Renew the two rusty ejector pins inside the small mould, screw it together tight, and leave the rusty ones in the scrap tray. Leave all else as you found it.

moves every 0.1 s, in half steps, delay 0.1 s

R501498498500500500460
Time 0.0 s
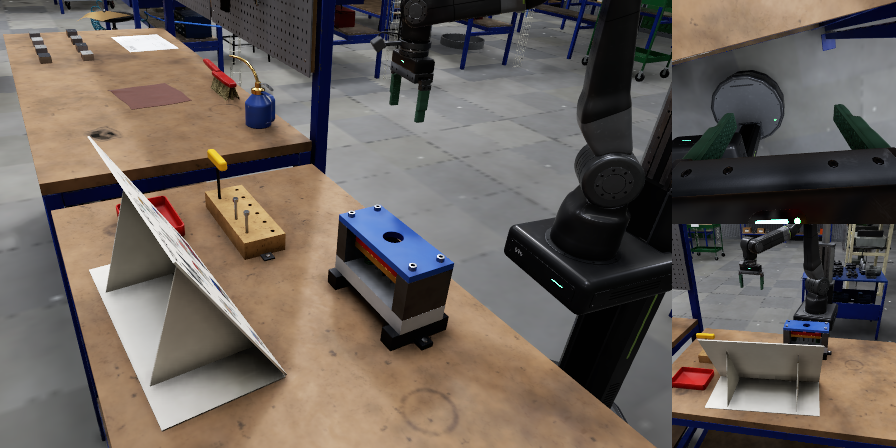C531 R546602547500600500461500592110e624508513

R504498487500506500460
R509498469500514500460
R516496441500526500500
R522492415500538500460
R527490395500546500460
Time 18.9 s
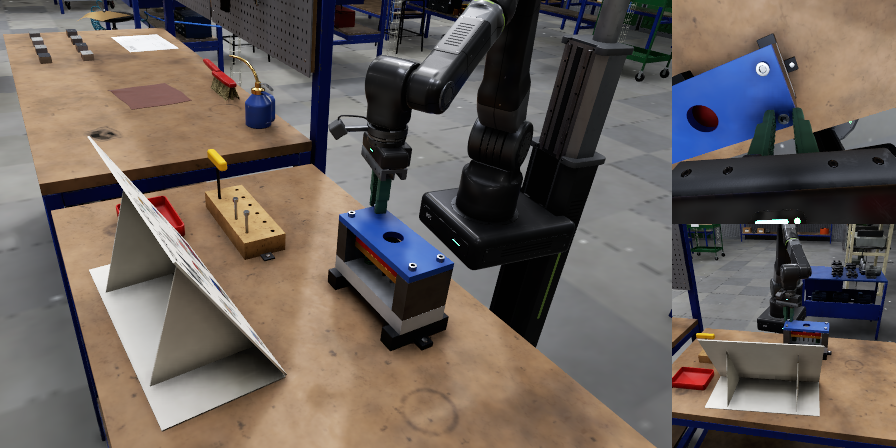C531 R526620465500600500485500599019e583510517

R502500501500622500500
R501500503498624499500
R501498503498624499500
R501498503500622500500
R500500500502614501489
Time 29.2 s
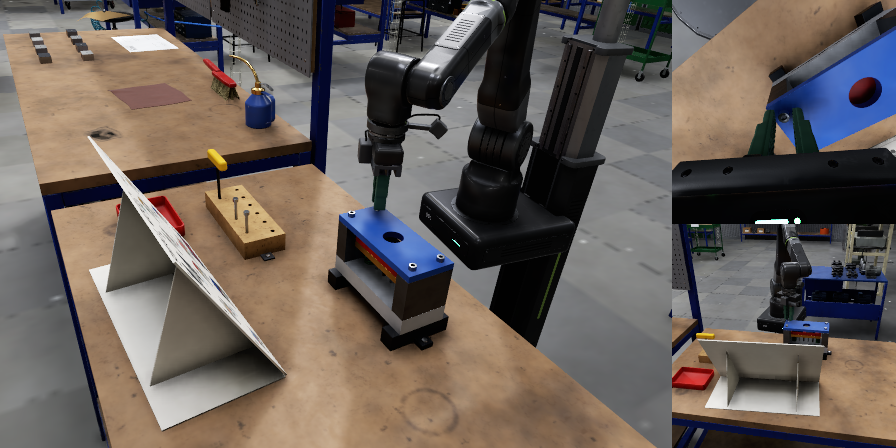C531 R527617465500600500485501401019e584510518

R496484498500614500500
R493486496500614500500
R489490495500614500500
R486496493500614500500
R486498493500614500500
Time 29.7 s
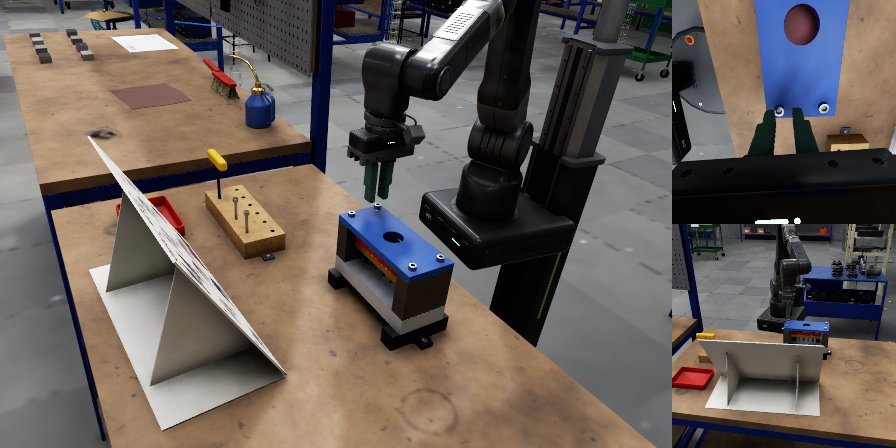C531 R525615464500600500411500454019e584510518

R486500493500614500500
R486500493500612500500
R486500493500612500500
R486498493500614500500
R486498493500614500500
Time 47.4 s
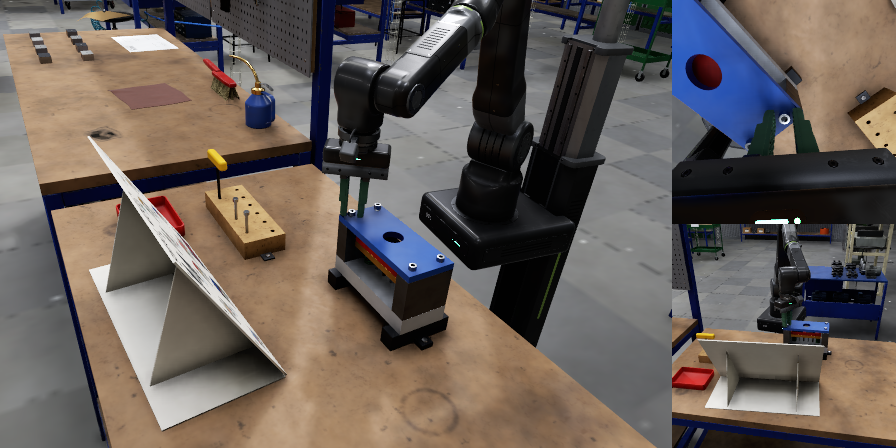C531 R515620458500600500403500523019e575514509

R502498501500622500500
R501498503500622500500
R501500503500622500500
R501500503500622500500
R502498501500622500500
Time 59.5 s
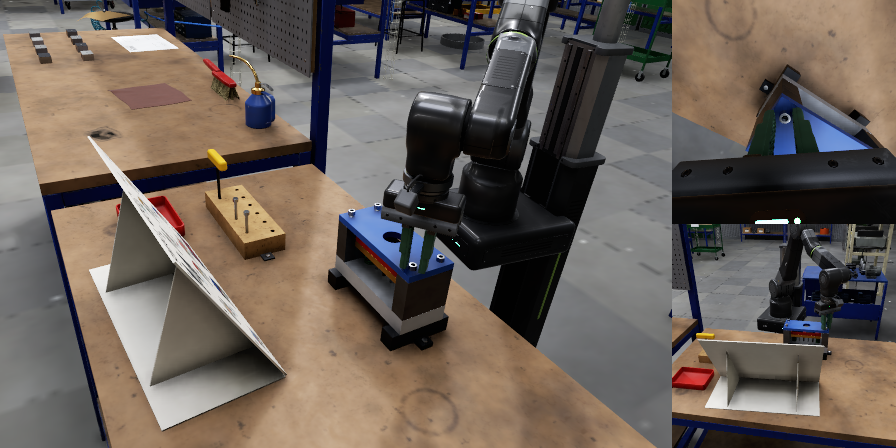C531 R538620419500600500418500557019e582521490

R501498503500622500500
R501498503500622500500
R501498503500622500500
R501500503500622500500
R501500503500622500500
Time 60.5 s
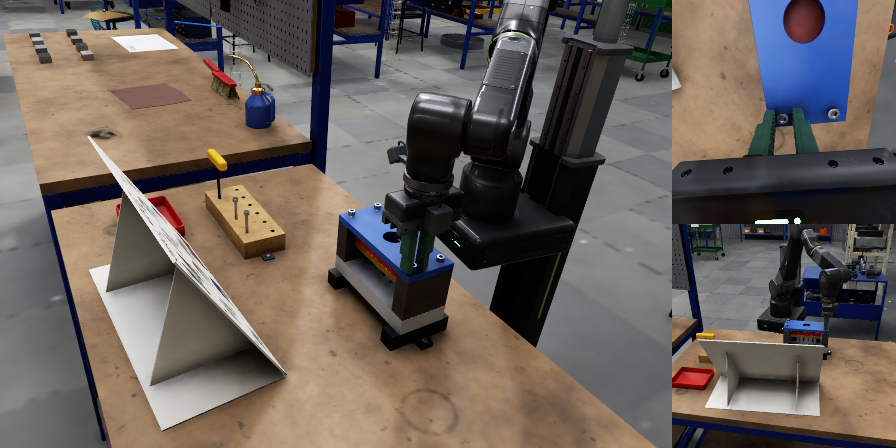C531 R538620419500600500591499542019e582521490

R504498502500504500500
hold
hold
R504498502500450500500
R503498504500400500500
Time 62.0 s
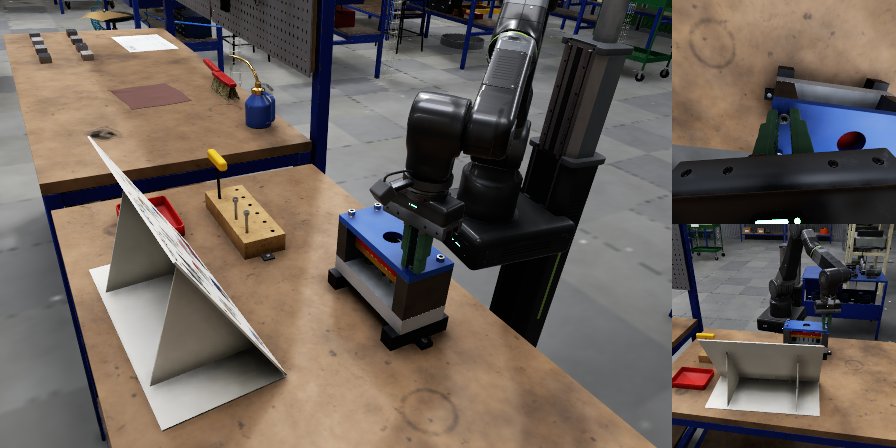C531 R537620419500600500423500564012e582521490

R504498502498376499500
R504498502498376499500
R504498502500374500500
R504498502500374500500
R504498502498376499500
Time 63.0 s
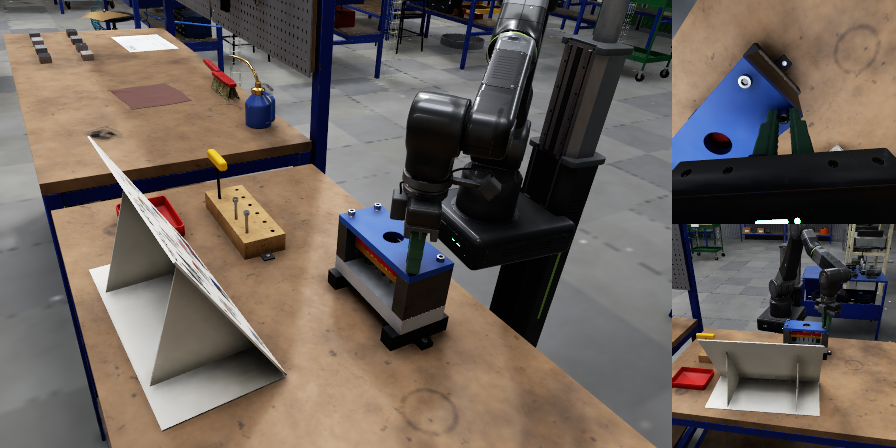C531 R537620419500600500498500400012e582521490

R504498502498426499507
R504498502498470499500
hold
hold
hold
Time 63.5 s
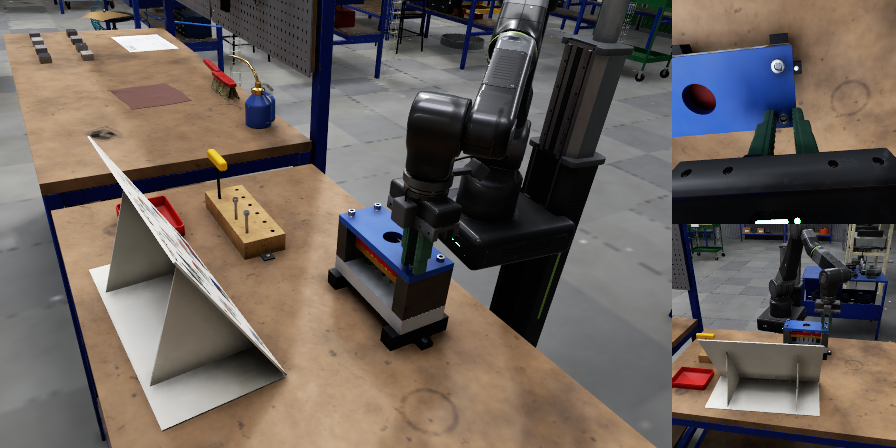C531 R538620419500600500550500414019e582521490

R500498504500508500500
R500498504500550500500
R501498503500594500500
R501498503500616500500
R501498503500622500500
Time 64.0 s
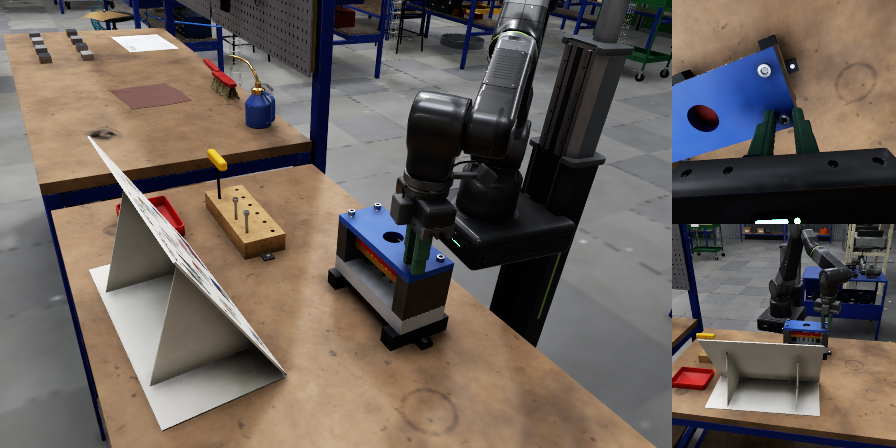C531 R538620419500600500518500402019e582521490

R501498503500622500500
R501498503500622500500
R502500501500622500500
R502500501500622500500
R501498503500622500500
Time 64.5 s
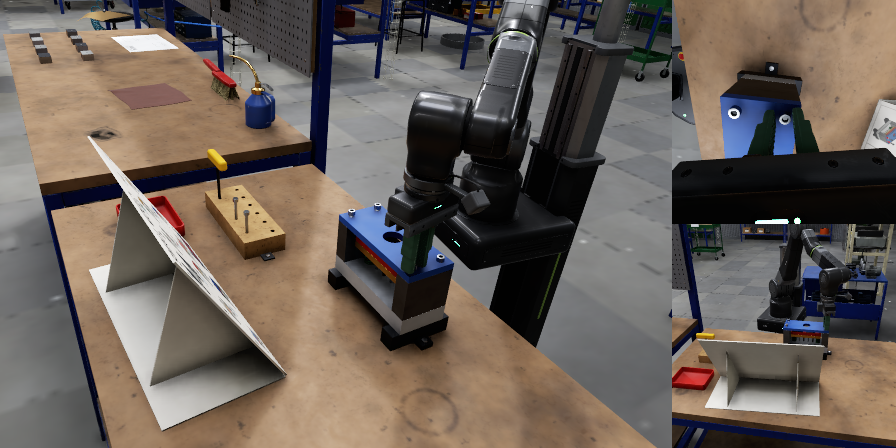C531 R538620419500600500419500441019e582521490

R501498503501622498500
R501498503501622498500
R501498503500622500500
R501498503500622500500
R501498503500622500500
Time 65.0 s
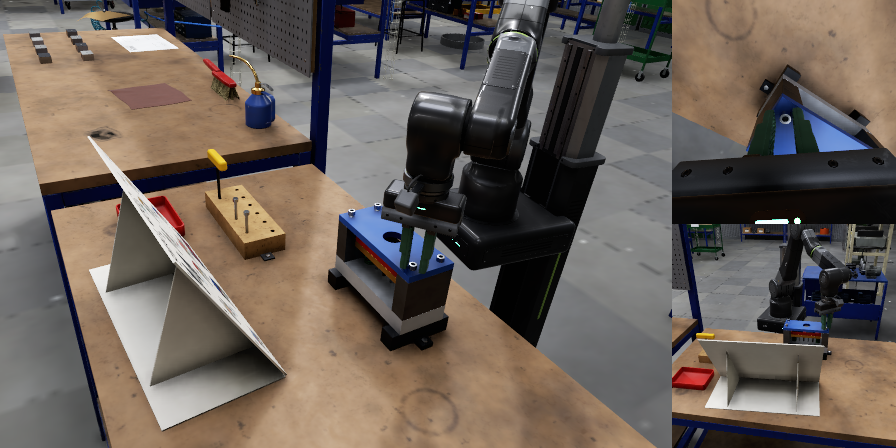C531 R538620419500600500412500547019e582521490

R499500502500622500500
R501498503500622500500
R501498503500622500500
R501498503500622500500
R501500503500622500500
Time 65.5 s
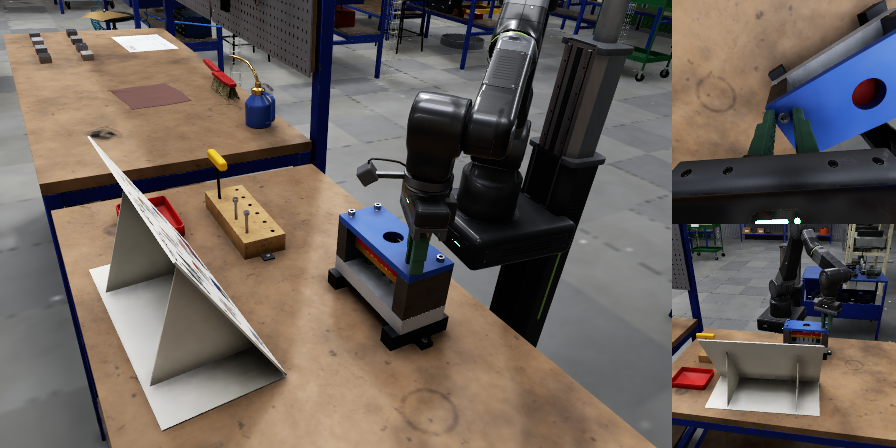C531 R538620419500600500504500600019e582521490

R501498503500622500500
R501498503500622500500
R501498503500614500489
R501498503500574500500
hold
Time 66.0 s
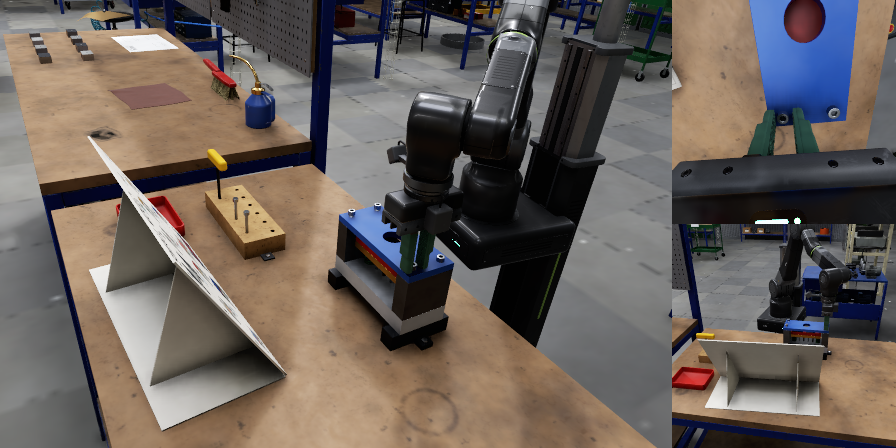C531 R538620419501600500591499542019e582521490

hold
hold
R503498504500500500500
hold
R503498504500500500495
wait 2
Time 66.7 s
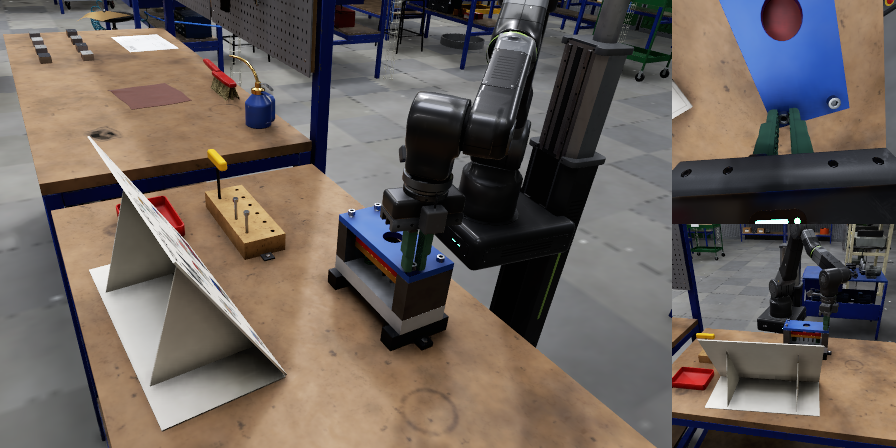C531 R537620419500600500595500530012e582521490

R503498504500450500500
R503498504500400500500
R503498504500378500500
R503498504500376500500
R503498504500378500500
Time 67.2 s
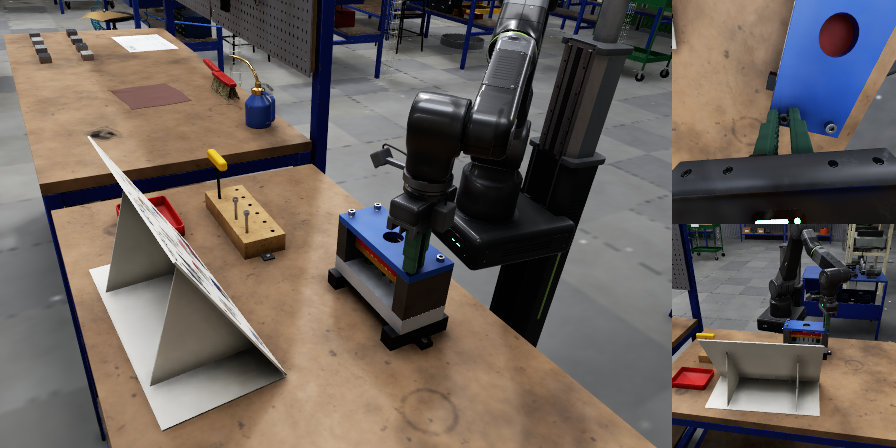C531 R537620419500600500545500589012e582521490

R503498504500378500500
R504498502500376500500
R504498502500376500500
R504498502500378500500
R504498502500378500500
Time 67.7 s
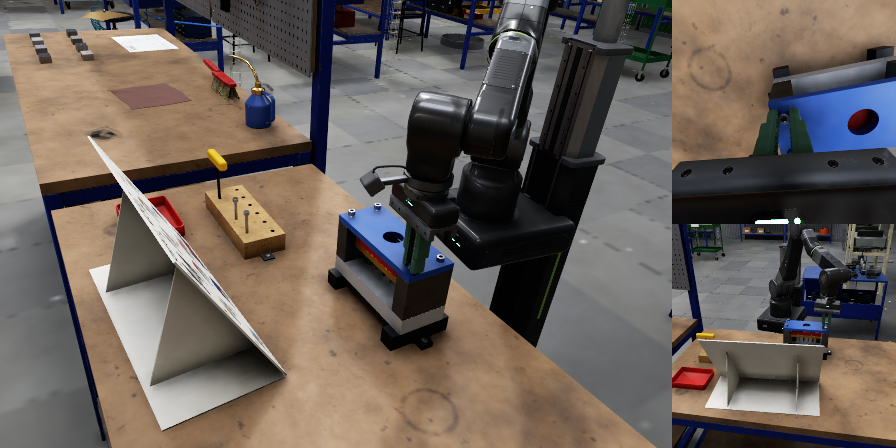C531 R537620419500600500448500585012e582521490

R504498502501378498500
R504498502501378498500
R504498502498378499500
R504498502498376499500
R504498502500376500500
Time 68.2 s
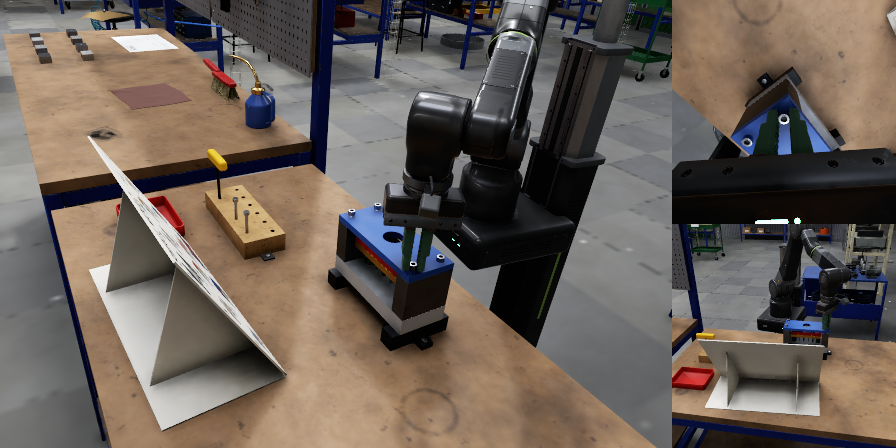C531 R537620419500600500400500491012e582521490

R504498502500378500500
R504498502498378499500
R504498502498378499500
R504498502500378500500
R505498503500376500500
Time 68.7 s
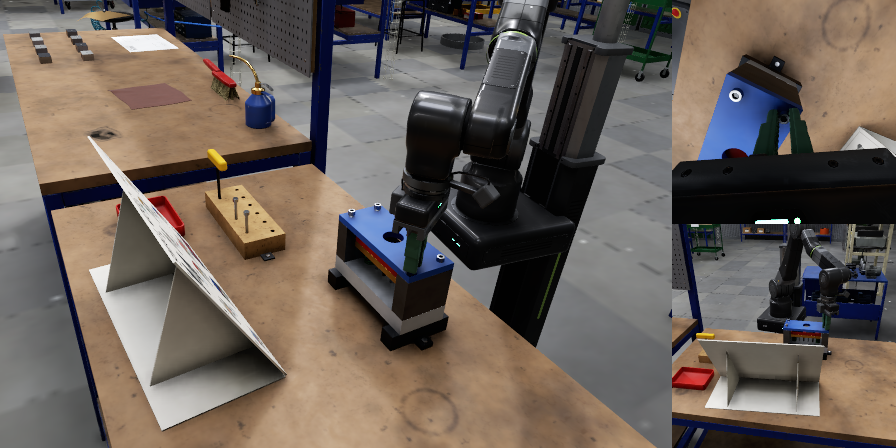C531 R537620419500600500465500406012e582521490

R505498503501376498500
R505498503501386498510
R505498503499428497508
R505498503498472499500
hold
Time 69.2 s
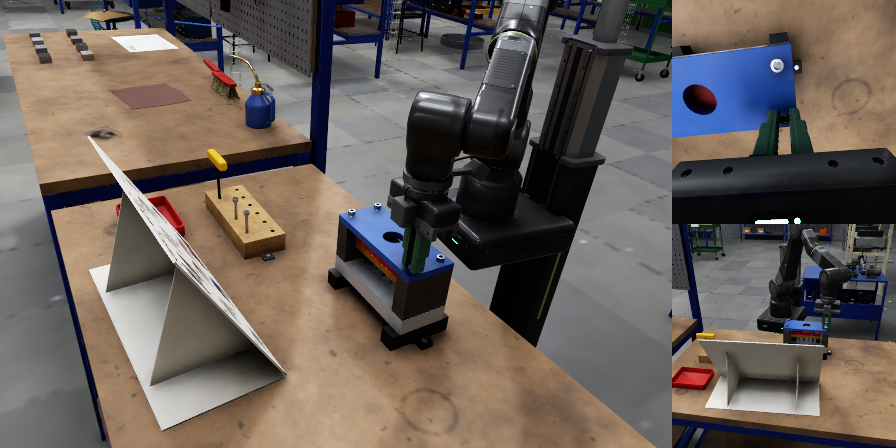C531 R537620419500600500550500414012e582521490

hold
hold
R498500504500508500500
R499498502500550500500
R501498503500596500500
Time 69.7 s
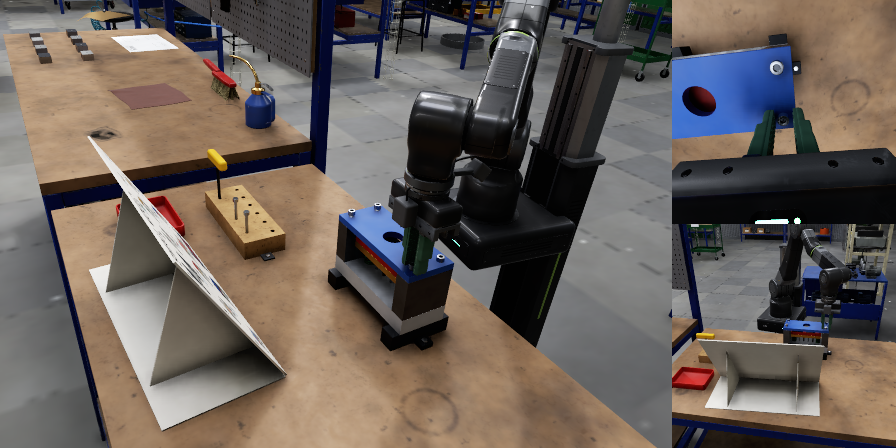C531 R538620419500600500538500407020e582521490

R501498503500618500500
R501498503500622500500
R501498503500622500500
R501500503500622500500
R501500503500622500500
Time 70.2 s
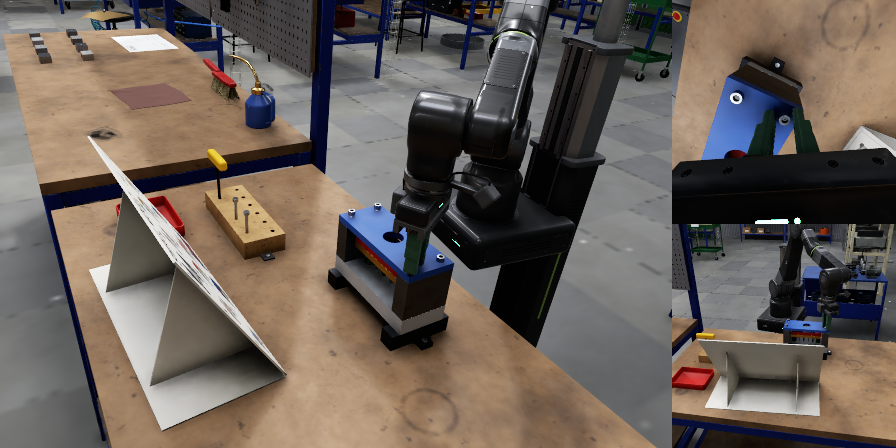C531 R538620419500600500443500418020e582521490

R501498503500622500500
R501498503500622500500
R501498503500622500500
R501498503500622500500
R501498503500622500500
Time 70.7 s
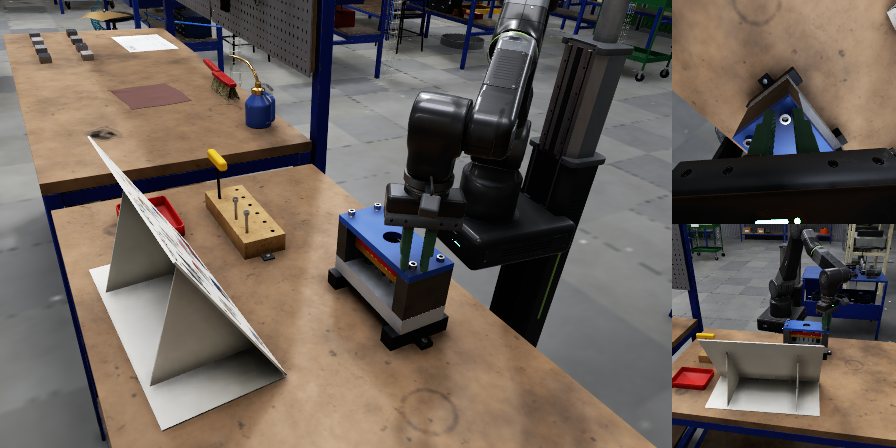C531 R538620419500600500401500515020e582521490

R501498503500622500500
R501498503500622500500
R501498503500622500500
R501498503500622500500
R502500501500622500500
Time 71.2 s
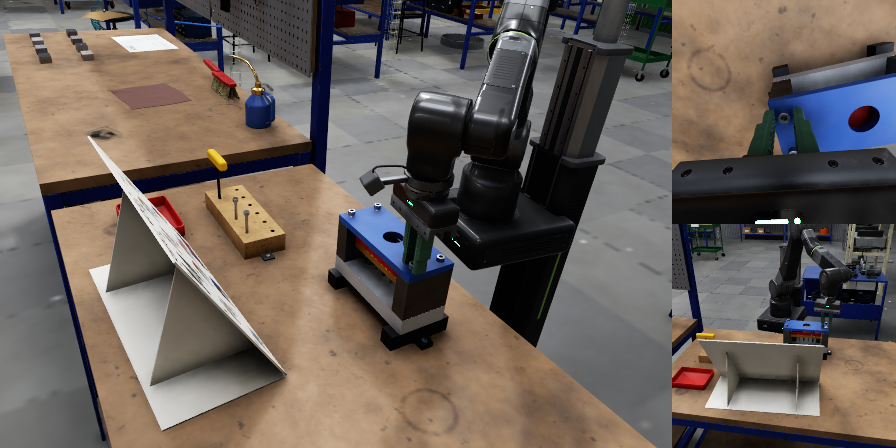C531 R538620419500600501471499596020e582521490

R502500501500622500500
R501498503499622502500
R501498503499622502500
R501498503500622500500
R501498503500614500489
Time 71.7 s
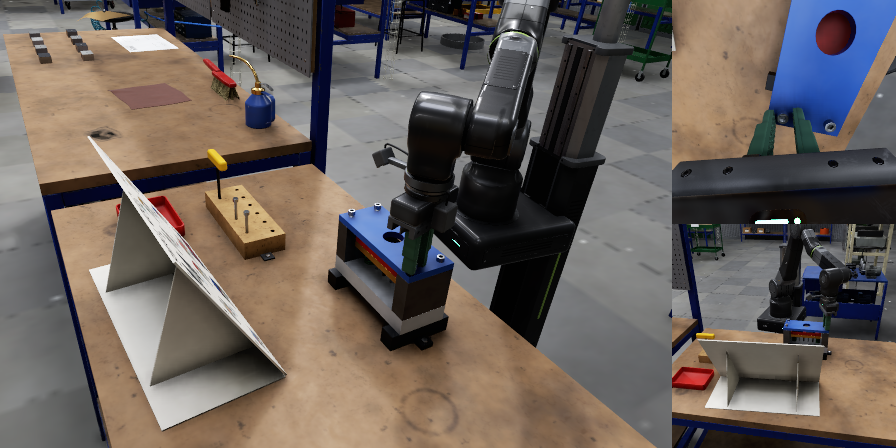C531 R538620419500600500573500568020e582521490

R499498502500574500500
R501498503
hold
R503498504500500500500
hold
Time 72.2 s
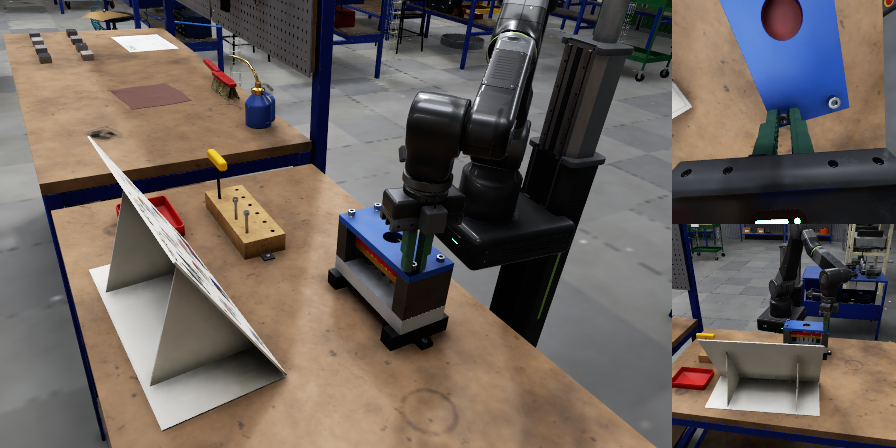C531 R537620419500600500595500530012e582521490

hold
R503498504500500500490
hold
hold
R503498504500448500500
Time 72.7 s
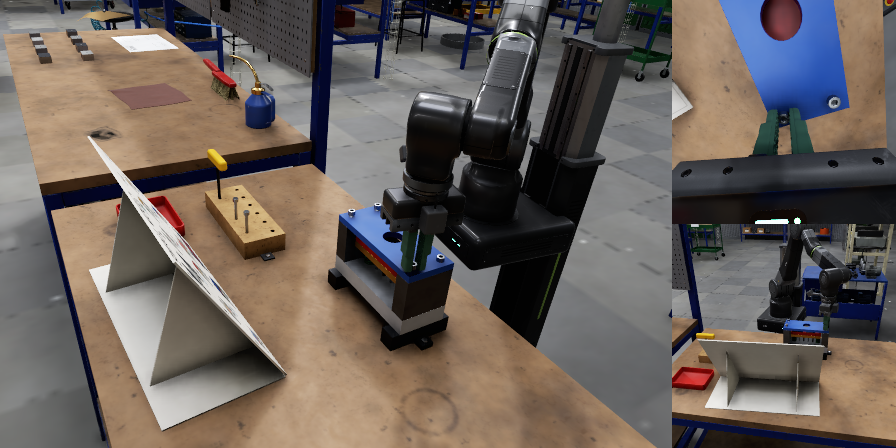C531 R537620419500600500596500530012e582521490

R503498504500398500500
R503498504498378499500
R503498504498378499500
R503498504500378500500
R503496504500378500500
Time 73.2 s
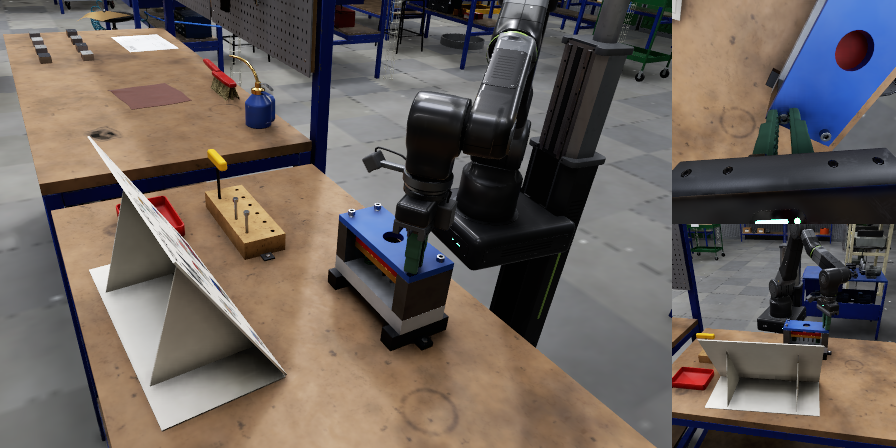C531 R538620419500600500535500594012e582521490

R503496504500378500500
R503496504500378500500
R503496504500378500500
R504496502500378500500
R504496502500378500500
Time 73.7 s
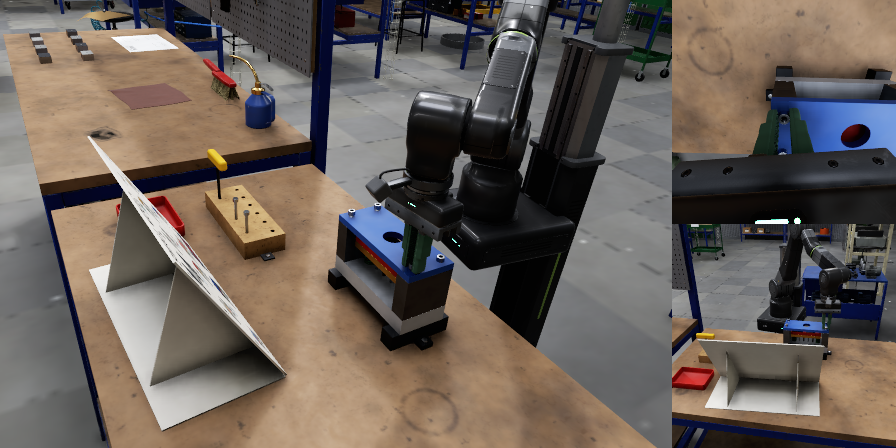C531 R537620419500600500423500564012e582521490

R504496502500378500500
R504496502500378500500
R504496502500378500500
R504494502500376500500
R504494502498376499500
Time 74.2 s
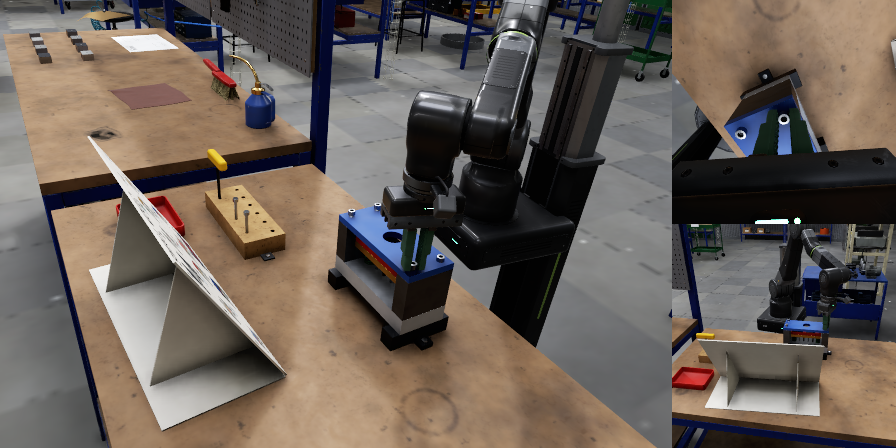C531 R537620419500600500405500469012e582521490

R504494502498378499500
R504494502500378500500
R504494502500378500500
R505494503500378500500
R505494503499378497500
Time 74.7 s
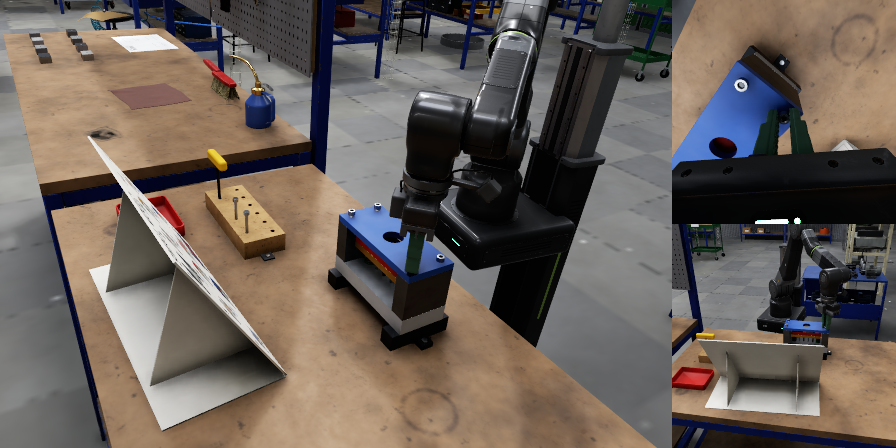C531 R537620419500600500487500401012e582521490

R504496502501386498500
R504496502500428500500
R504496502498472499500
R503498504
hold
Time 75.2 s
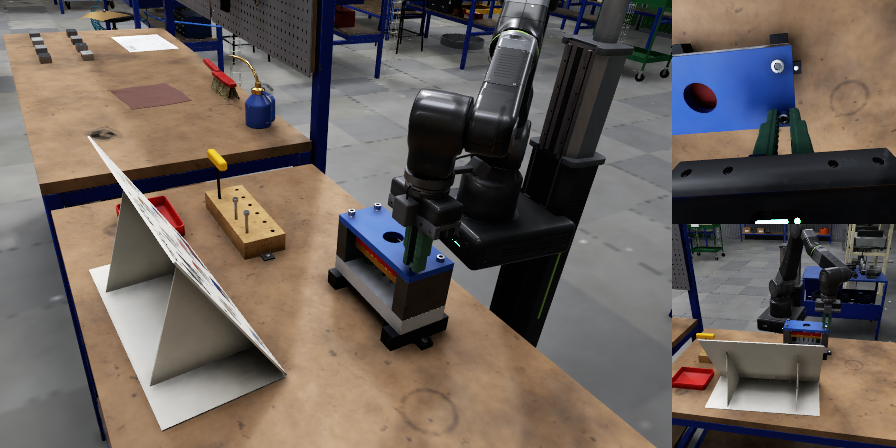C531 R538619419500600500551500414012e582521490

R503498504500500500510
R503498504500500500507
hold
hold
hold
R501498503
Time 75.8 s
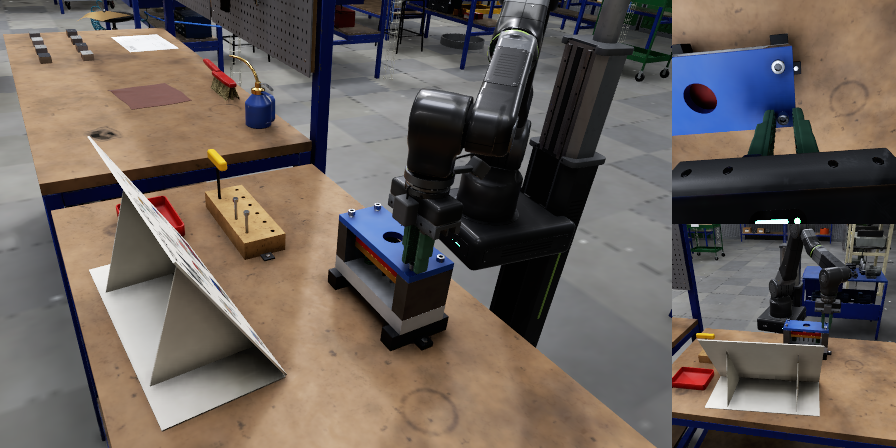C531 R538619419500600500551500414019e582521491

R499496502500510500500
R499490502500550500500
R501484503500594500500
R503480504500616500500
R506480505500620500500
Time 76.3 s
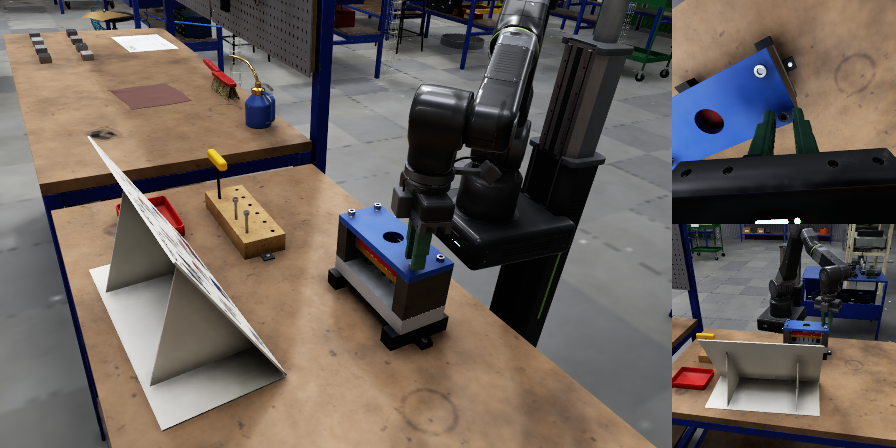C531 R538617419500600500508500400019e582521491

R511486510500622500500
R514492512501622498500
R516496512501622498500
R517496511500620500500
R516498512500620500500
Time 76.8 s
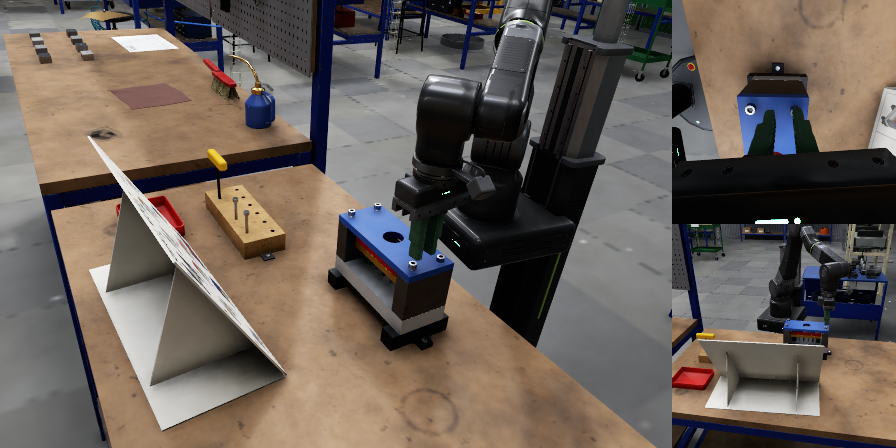C531 R541615421500600500414500449019e584519494

R516498512500622500500
R516498512500622500500
R519498512500622500500
R519498512500620500500
R516498512500620500500
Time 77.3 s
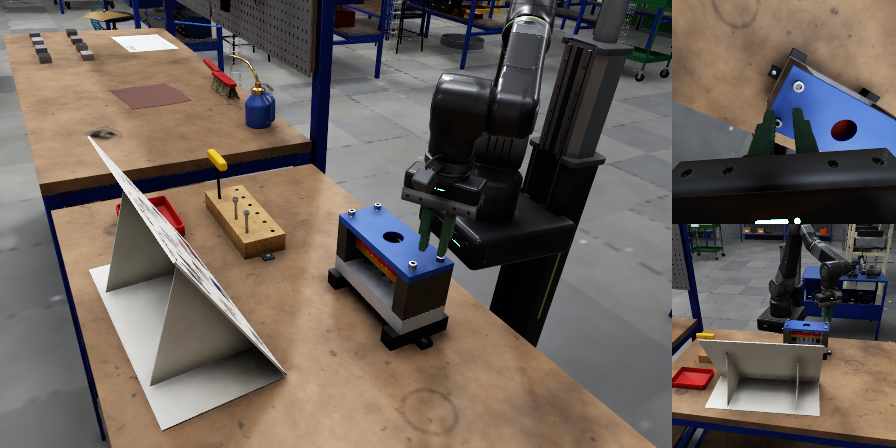C531 R545615423500600500417500555019e587517497

R516500512501622498500
R516502512501622498500
R514506512500622500500
R511510510500620500500
R506512505500620500500
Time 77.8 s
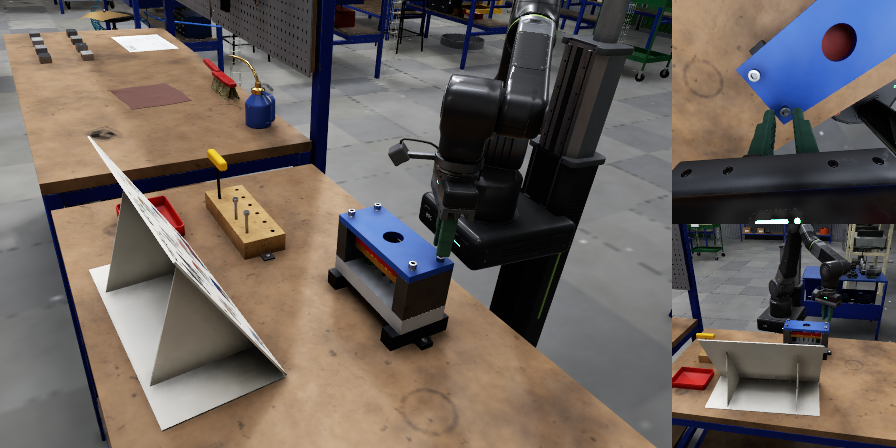C531 R549616426500600500513499599019e588516499

R504516502500620500500
R501518503500618500500
R500516504500608500489
R499508502499568502500
R499502502499526502500
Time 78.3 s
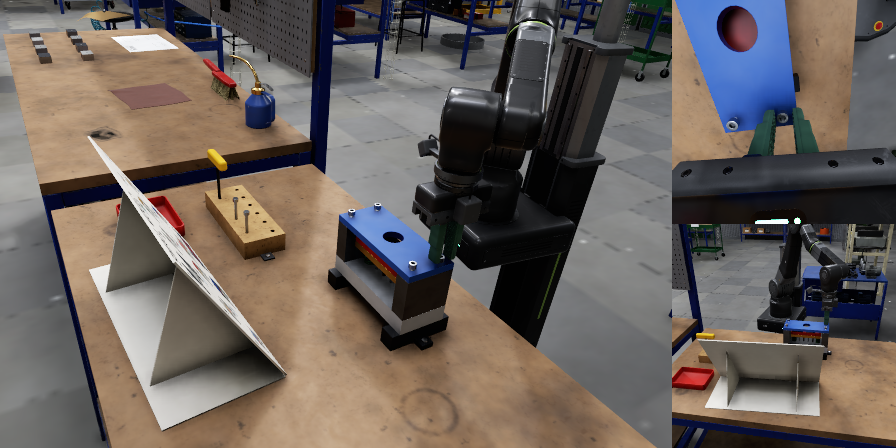C531 R550620426501600500591499541019e588516497

hold
R501498503
hold
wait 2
R503498504501450498500
R503498504501400498500
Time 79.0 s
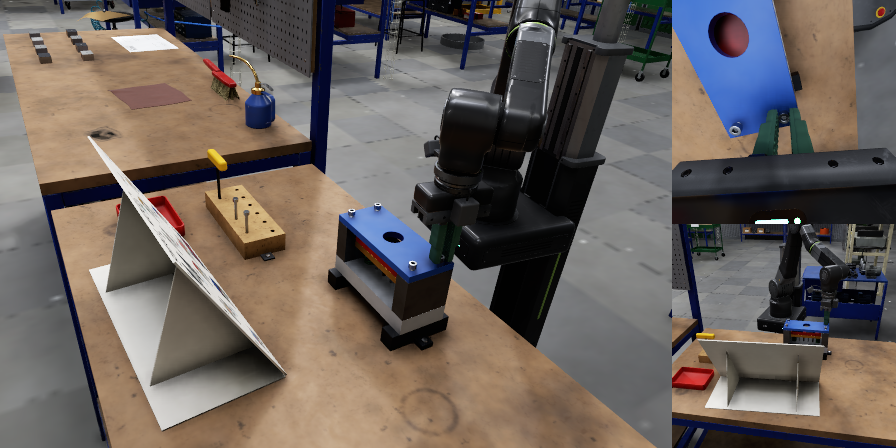C531 R549620426500600500588500548012e588516497

R503498504500378500500
R503498504500378500500
R503498504500378500500
R503498504501378498500
R503498504501378498500
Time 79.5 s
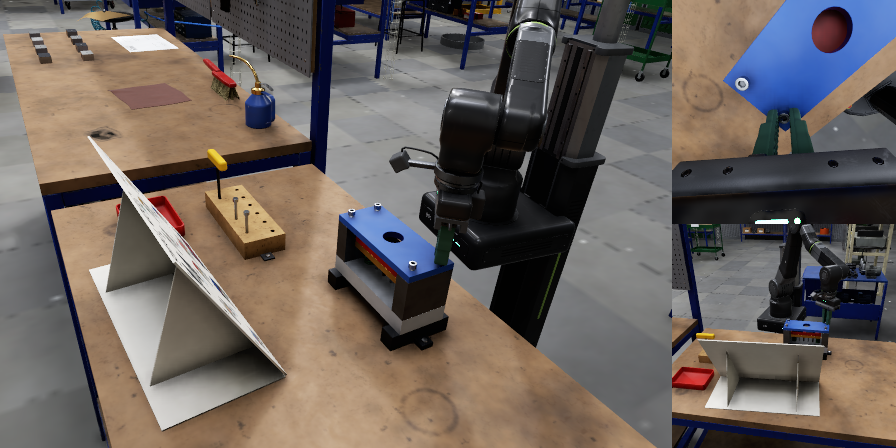C531 R549620426500600500495500600012e588516497

R503498504500378500500
R503498504500376500500
R503498504500376500500
R504498502500378500500
R504498502500378500500
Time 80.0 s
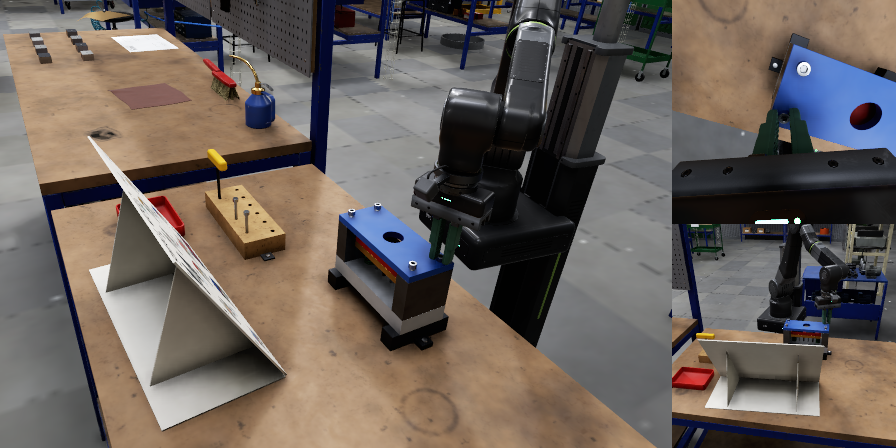C531 R549620426500600500408500539012e588516498

R504498502500378500500
R504498502500378500500
R504498502500378500500
R504498502500376500500
R504498502500376500500
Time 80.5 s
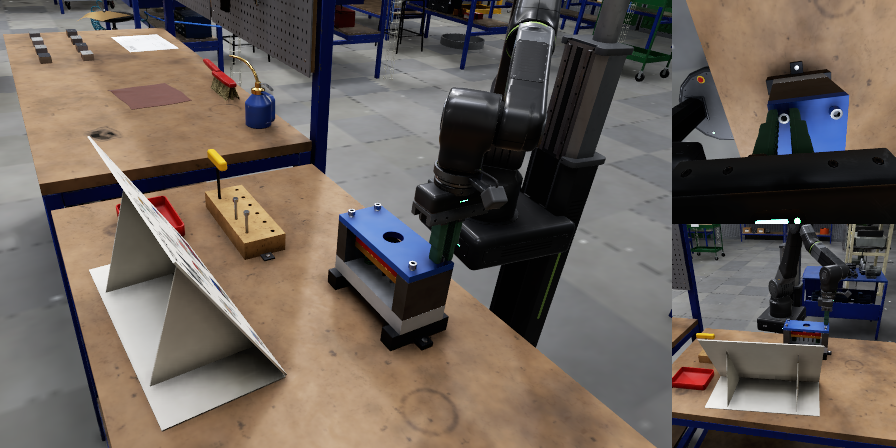C531 R549620426500600500418500443012e588516497

R504498502501378498500
R504498502501378498500
R504498502498378499500
R504498502498378499500
R504498502498386499510
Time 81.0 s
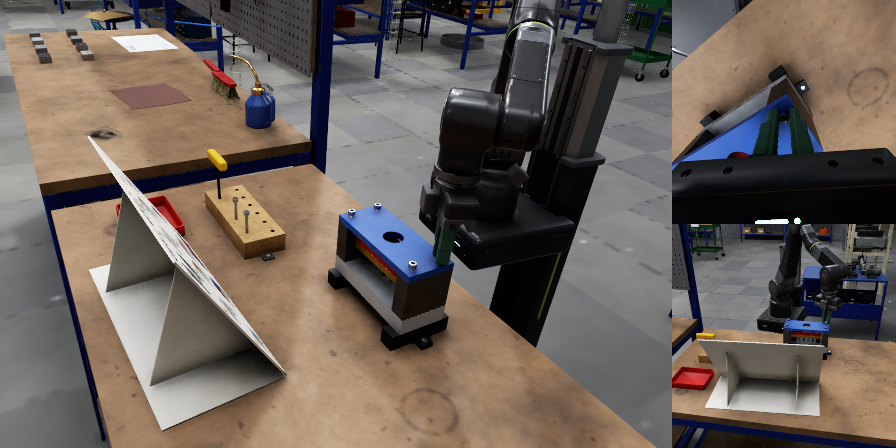C531 R549620426500600500527500404012e588516497

R504498502500426500507
hold
hold
R503498504499500497500
hold
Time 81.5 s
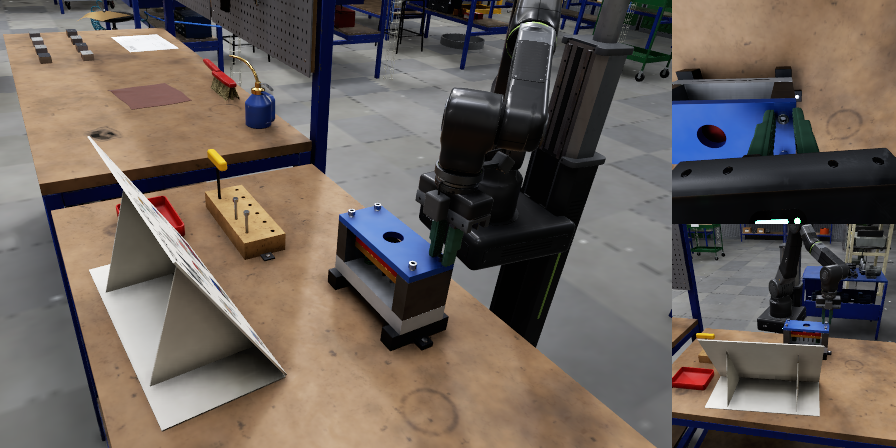C531 R550620426500600500557500418019e588516497

R501498503500508500500
R501498503500550500500
R501498503500596500500
R499498502500618500500
R499500502500622500500
